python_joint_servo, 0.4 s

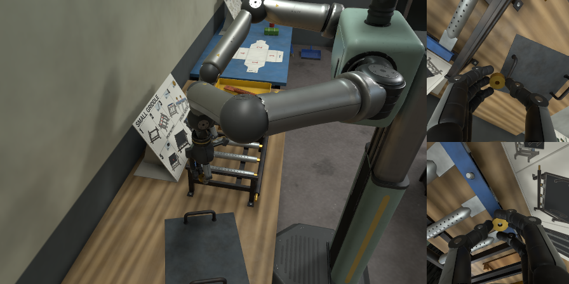R joints 101 2 -136 79 -47 19 -165, 565 -43 110, -1 -1 -100, 91 -42 0, 22, tips 0 -17 144, 23 3 141, 0 23 147, -23 3 141. L joints 97 42 -112 105 -72 1 98, 504 230 172, -1 0 -100, -59 81 1, 25, tips 0 21 145, 23 -16 146, 0 -22 148, -23 -14 146. Torso joints 815. Base. Camera 286 985 933, 18 -76 -62, -97 -23 -1
right.servo_j([1.759, 0.029, -2.374, 1.385, -0.814, 0.324, -2.875])
right.gripper.move(0.022)
right.move_thumb(0.000, -0.017, 0.144)
right.move_index(0.023, 0.003, 0.141)
right.move_middle(0.000, 0.023, 0.147)
right.move_ring(-0.023, 0.003, 0.141)
left.servo_j([1.689, 0.735, -1.951, 1.827, -1.262, 0.011, 1.706])
left.gripper.move(0.025)
left.move_thumb(0.000, 0.021, 0.145)
left.move_index(0.023, -0.016, 0.146)
left.move_middle(0.000, -0.022, 0.148)
left.move_ring(-0.023, -0.014, 0.146)
torso.move(0.815)
base.move(0.000, 0.000, 0.000)

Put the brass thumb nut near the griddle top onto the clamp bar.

right.servo_j([1.699, 0.075, -2.261, 1.347, -0.931, 0.268, -2.438])
right.gripper.move(0.007)
right.move_thumb(0.000, 0.017, 0.124)
right.move_index(0.023, -0.003, 0.139)
right.move_middle(0.000, -0.011, 0.133)
right.move_ring(-0.023, -0.003, 0.139)
left.servo_j([1.688, 0.730, -1.951, 1.822, -1.263, 0.012, 1.705])
left.gripper.move(0.010)
left.move_thumb(0.000, 0.014, 0.143)
left.move_index(0.023, -0.015, 0.146)
left.move_middle(0.000, -0.012, 0.145)
left.move_ring(-0.023, -0.012, 0.145)
